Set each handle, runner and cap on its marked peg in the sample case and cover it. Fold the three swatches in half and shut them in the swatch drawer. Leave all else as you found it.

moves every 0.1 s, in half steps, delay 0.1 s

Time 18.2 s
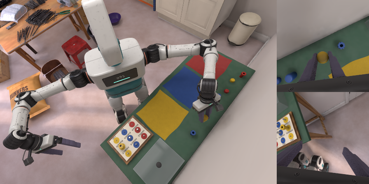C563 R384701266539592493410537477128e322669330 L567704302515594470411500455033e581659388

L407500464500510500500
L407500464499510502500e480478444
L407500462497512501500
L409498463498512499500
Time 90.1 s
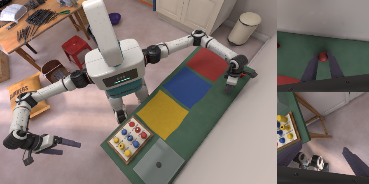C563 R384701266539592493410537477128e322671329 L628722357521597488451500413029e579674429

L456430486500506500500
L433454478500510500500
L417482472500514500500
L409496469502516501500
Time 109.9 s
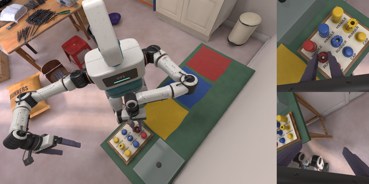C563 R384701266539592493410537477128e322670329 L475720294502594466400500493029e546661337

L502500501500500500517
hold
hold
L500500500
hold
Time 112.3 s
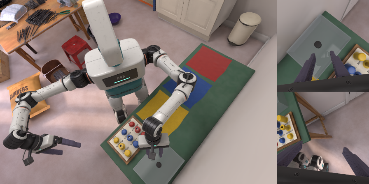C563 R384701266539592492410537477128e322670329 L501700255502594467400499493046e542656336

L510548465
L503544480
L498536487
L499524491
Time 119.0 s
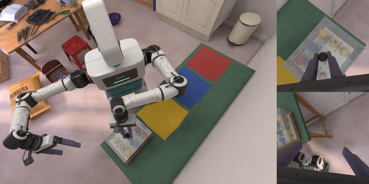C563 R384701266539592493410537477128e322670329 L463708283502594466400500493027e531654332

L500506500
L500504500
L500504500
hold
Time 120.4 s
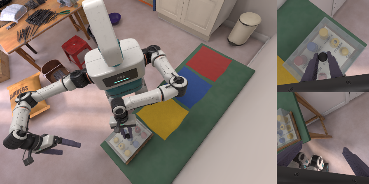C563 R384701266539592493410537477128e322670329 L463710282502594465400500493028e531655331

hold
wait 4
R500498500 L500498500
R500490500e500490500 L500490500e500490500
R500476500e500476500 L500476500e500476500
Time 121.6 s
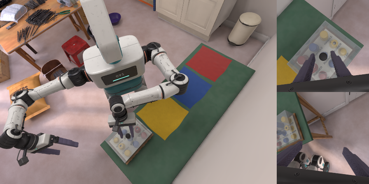C563 R384693266539592493410537476128e322663329 L463701282502594465400500493050e531648332

R500460500e500460500 L500462500e500460500
R500462500e500460500 L500462500e500460500
R500460500e500460500 L500460500e500462500
R500462500e500462500 L500462500e500462500
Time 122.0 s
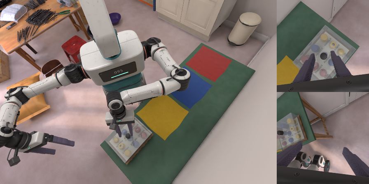C563 R384682266539592493410537477128e322652329 L463691282502594466400500493050e531636332

R500462500e500462500 L500464500e500464500
R500466500e500464500 L500466500e500464500
R500466500e500464500 L500466500e500464500
R500464500e500464500 L500464500e500464500
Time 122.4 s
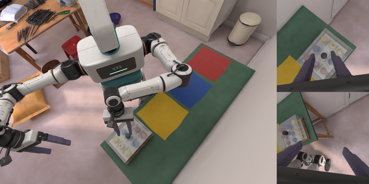C563 R384674266539592493410537477128e322644329 L463683282502594466400500493050e531628332

R500464500e500464500 L500464500e500466500
R500474500e499468502 L500472500e503470499
R500488500e499478504 Le503480499
R500498500 L500498500
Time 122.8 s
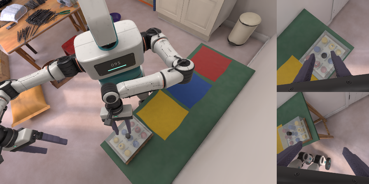C563 R384667266539592493410537477128e322637329 L463676282502594465400500493050e531621331

hold
hold
L500498500
hold
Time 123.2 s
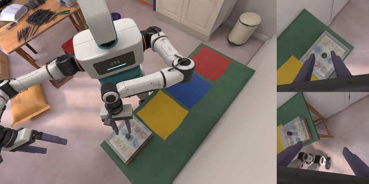C563 R384667266539592493410537477128e322637329 L463676282502594466400500493050e531621331

B498500505
B495500517
B491500532
R502498501 L504498501 B487499546
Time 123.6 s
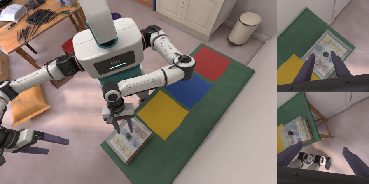C563 R390667265540592495411537472128e325637325 L468676285504594466401500488050e534621338

B483499556
R502500501 B480499564
B479499568
B480499569
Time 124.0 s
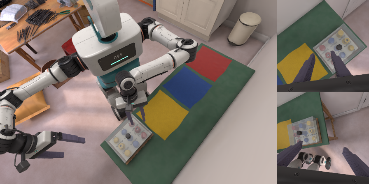C563 R413667265540592502418537455128e337637311 L486676300510594467405500469050e540621364

R501500498 L500500500 B481499566
B482499560
B485499551
R497498500 B489499538
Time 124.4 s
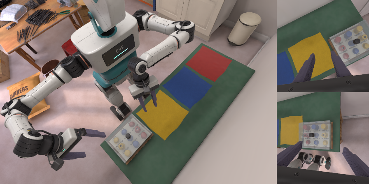C563 R435667268539592510428537441128e352637299 L499676317516594469412499452050e541621390

B493500524
L497502497 B496500510
R497500500 B491500501
L499500499 B477500498
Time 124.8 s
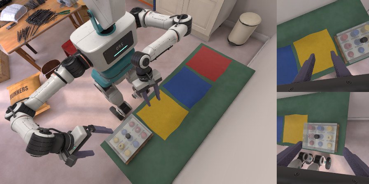C563 R439667270538592512431537438128e354637298 L501676321517594470414499448050e539621396

B461500499
B452500500
B450500500
B456500499
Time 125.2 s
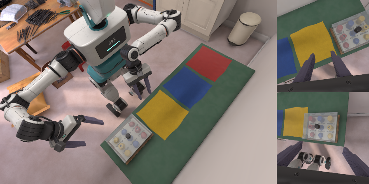C563 R426667282538592511431537438128e344637308 L489676333518594470414500448050e529621406

B468500499
B485500500
hold
hold
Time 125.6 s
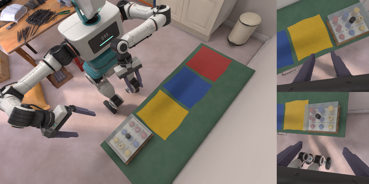C563 R418667291539592511431537438128e333637318 L480676341518594470414500448050e519621416

hold
hold
hold
hold
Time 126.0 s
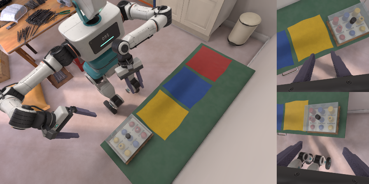C563 R418667290538592511431537438128e334637318 L481676341518594470414500448050e519621415

R508502500501504501460 L504506507499494501478
R517506503503510503460 L509510516497488503500
R528508507504514504460 L516516523497482506500
R537510507504518504460 L519522529496478507500
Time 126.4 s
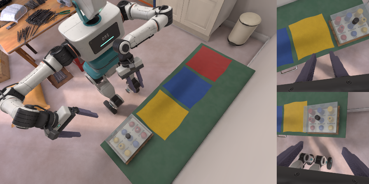C563 R422668291537592511426536443101e336636316 L483678344518594470419497441028e522623418

R542512507505522506460 L522526535496474507500
R546514509505524506462 L524528540496470507500
R548514510507524507500 L526528542494468508500
R548514510507524507500 L526528542494468508500
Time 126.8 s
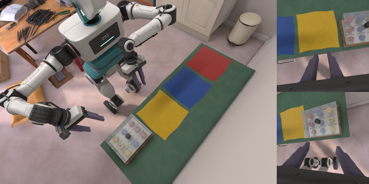C563 R432671293534594509415535459061e343634312 L488684352519593470434489425028e528626425

R549514509505526506500 L524530540494468508500
R546514509505526506500 L524528540494470508500
R546514509505524506500 L526528542496470507500
R549514509507524507500 L526528542496468507500
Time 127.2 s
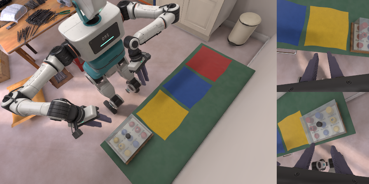C563 R442674295531595506408531478050e352633308 L493690362521593470455482412028e533630433

R548514510507524507500 L524530540494468508500
R546514509505524506500e544486489 L524530540494470508500
R546514509505524506500 L524528540494470508500
R548512510505524506500 L524528540494470508500
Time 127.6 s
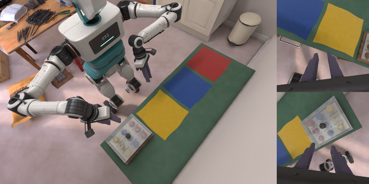C563 R452677296527596506404527495050e360631306 L498696370522593471476476406028e537634440

R548514510505526506500 L526528542496470507500
R548514510505526506500 L526528542496468507500
R546514509505524506500 L524528540494468508500
R548514510507524507500 L524530540494470508500
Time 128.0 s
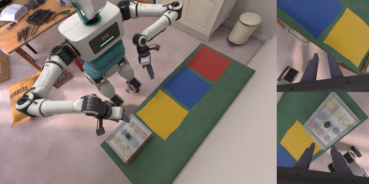C563 R464681299522597506404521518050e375629304 L504703380523593472504471404028e540640453

R548514510507524507500 L524530540494470508500
R548514510505524506500 L524528540494468508500
R548514510505524506500 L526528542494468508500
R548514510505526506500 L526528542496470507500
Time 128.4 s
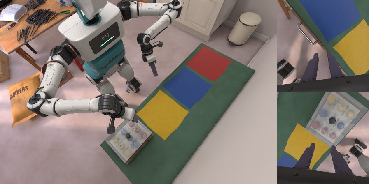C563 R473684301518598507407515534050e385628304 L509709388524593473526467409028e541644462

R546514511505526506500 L524530540496470507500
R545514510505524506500 L523532539494470508500
R545516510505524506500 L523534536493470507500
R545522510505524506500 L524538532493468507500
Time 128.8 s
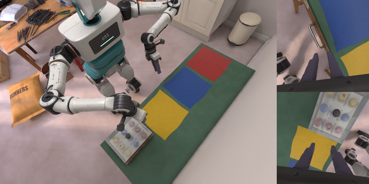C563 R484687303514599508415508552050e398628306 L515716397524594475548466419028e541648474

R544526509505524506500 L526542528494468508500
R541530508505524506500 L525548523496472507500
R538540508504520504500 L529564517497482506500e492514527
R535552505503514503500 L531580510
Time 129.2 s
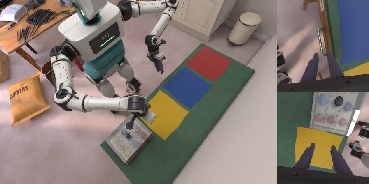C563 R494695306511599511427501568050e413632311 L521729403524594476567466434028e538653485

R528558504e528520512 L528582501
R520558503 L523574492
R511552503 L517564486
R506548500 L513556485
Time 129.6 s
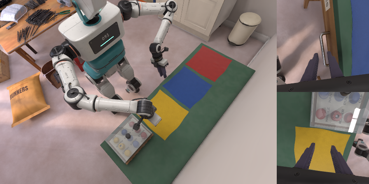C563 R498706307510599511429500570050e417635313 L526744402524594476568466434028e538657485

R503540500 L512546486
R501534501 L509538489
R500526500 L507528493
R500516500 L506518495
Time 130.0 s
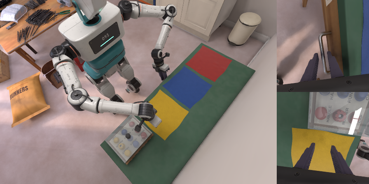C563 R499715307511599511429500570050e418641313 L529754399524594476568466434028e537663480

R500508500 L503510497
hold
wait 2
L500498500500500500493
hold
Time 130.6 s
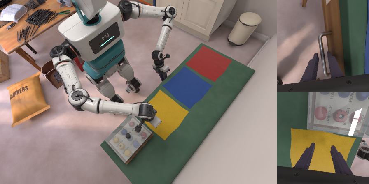C563 R499716307511599511429500570050e418641313 L529756399524594476567466434028e537663480

hold
hold
hold
L500500500500500500493
hold
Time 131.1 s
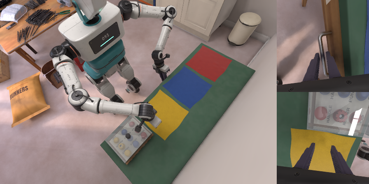C563 R499716307511599511429500570050e418641313 L529755399524594476567466434014e537663480

L500500500500500500495
hold
L499502501500502500496
hold
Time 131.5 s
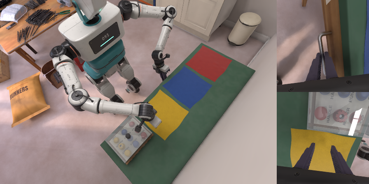C563 R499716307511599511429500570050e418641313 L529755399524594476568466435012e537663480

L499502501501502499496
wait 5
L497502503
L496500507
L491500511501502501500
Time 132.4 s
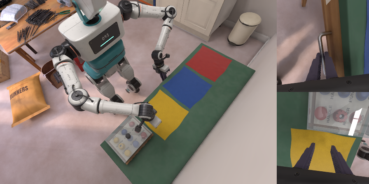C563 R499716307511599511429500570050e418641313 L529755399525594476568465435012e537663480

L488500514503502503500
L484500518
L482500519506502503500
L482500519
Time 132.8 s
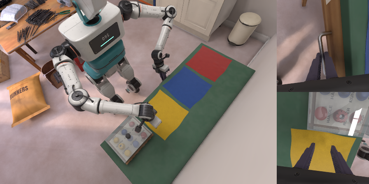C563 R499716306511599511429500570050e418641313 L528755400524594476568466435012e537663481

L484500518
L484500518504502502500
L484500518506502503500
L484500518
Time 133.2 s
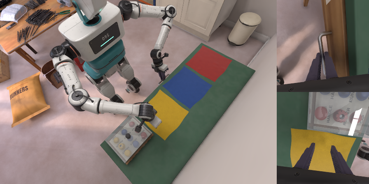C563 R499716307511599511429500570050e418641313 L526755402523594477568467434012e537663482

L484500518
L484500518506502503500
L484500518
L484500518
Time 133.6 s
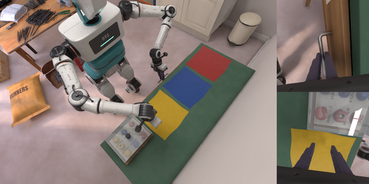C563 R499716307511599511429500570050e418641313 L524755404522595478568469434012e536663483

L484500518506502503500
L484500518e503492500
L484500518
L484500518504502502500
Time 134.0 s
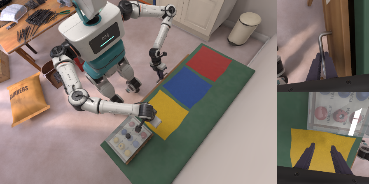C563 R499716307511599511429500570050e418641313 L522755406521595479569470434012e537663483

L484500518506502503500
L484500518
L484502518506502503500
L484502518
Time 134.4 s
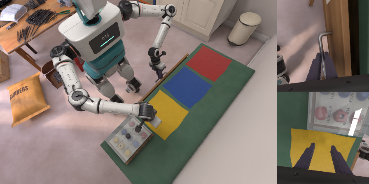C563 R499716307511599511429500570050e418641313 L521755407521596480569471434012e536663484

L482502519506502503500
L482502519
L484502518506502503500
L484502518
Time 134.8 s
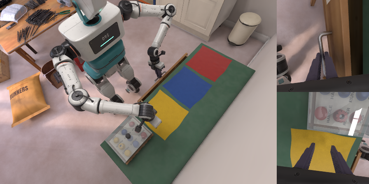C563 R499716307511599511429500570050e418641313 L519755409520596480569472433012e536663485

L482502519506502503500
L482502519
L482502519506502503500
L482502519
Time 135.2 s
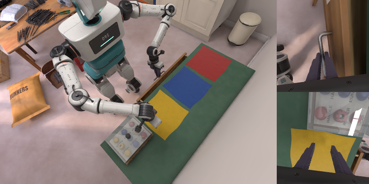C563 R499716307511599511429500570050e418641313 L517755411519596481569474433012e536663486

L482502519506502503500
L484502518
L484502518506502503500
L482502519
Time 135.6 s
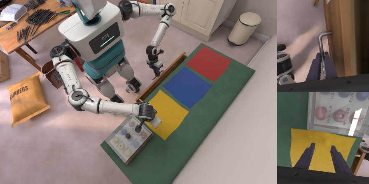C563 R499716307511599511429500570050e418641313 L515755413518597482570475433012e536663486

L482502519506502503500
L482502519507502504500
L482502519
L484502518
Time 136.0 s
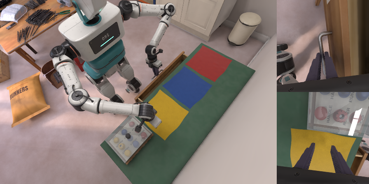C563 R499716307511599511429500570050e418641313 L513755414517597484570477432012e536663487

L482502519506502503500
L482502519
L482502519506502503500
L484502518
